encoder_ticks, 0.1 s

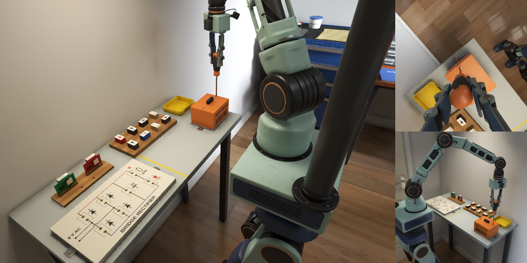R joints 30 31 -18 86 10 65 64, 424 -365 268, 0 0 -100, -91 40 0, 33. Torso joints 423. Base. Camera -75 551 655, 45 -67 -59, -85 -53 -4
2388,2403,1839,3029,2165,2782,2772,33,423,0,0,2048

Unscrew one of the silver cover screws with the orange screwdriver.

2427,2398,1900,3032,2122,2774,2497,24,423,0,0,2048
